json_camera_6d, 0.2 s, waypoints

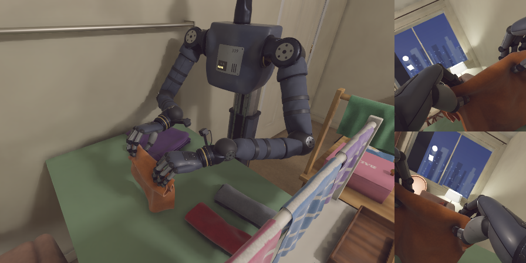R -209 78 721, -36 92 -14, -56 -33 -76, 13, tips 16 34 124, 21 63 126, 4 62 126, -12 56 122, -28 57 109. L -119 136 630, -70 67 27, 63 38 68, 8, tips 18 -32 125, 22 -57 127, 4 -54 128, -13 -48 122, -27 -49 109. Base. Camera 1441, 3 -85 -53
{"right": {"position": [-0.209, 0.078, 0.721], "rotation": [0.751, 0.197, -0.630, -0.556, -0.327, -0.764], "gripper": 0.013, "thumb": [0.016, 0.034, 0.124], "index": [0.021, 0.063, 0.126], "middle": [0.004, 0.062, 0.126], "ring": [-0.012, 0.056, 0.122], "little": [-0.028, 0.057, 0.109]}, "left": {"position": [-0.119, 0.136, 0.630], "rotation": [-0.351, -0.641, 0.683, 0.627, 0.381, 0.680], "gripper": 0.008, "thumb": [0.018, -0.032, 0.125], "index": [0.022, -0.057, 0.127], "middle": [0.004, -0.054, 0.128], "ring": [-0.013, -0.048, 0.122], "little": [-0.027, -0.049, 0.109]}, "base": [0.000, 0.000, 0.000]}

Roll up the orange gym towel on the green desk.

{"right": {"position": [-0.204, 0.092, 0.691], "rotation": [0.756, 0.204, -0.622, -0.536, -0.353, -0.767], "gripper": 0.001, "thumb": [0.016, 0.042, 0.122], "index": [0.020, 0.056, 0.124], "middle": [0.004, 0.058, 0.124], "ring": [-0.012, 0.055, 0.122], "little": [-0.027, 0.058, 0.109]}, "left": {"position": [-0.114, 0.150, 0.601], "rotation": [-0.357, -0.643, 0.677, 0.605, 0.393, 0.692], "gripper": 0.000, "thumb": [0.017, -0.053, 0.118], "index": [0.020, -0.043, 0.121], "middle": [0.004, -0.044, 0.123], "ring": [-0.012, -0.047, 0.122], "little": [-0.027, -0.050, 0.109]}, "base": [0.000, 0.000, 0.001]}
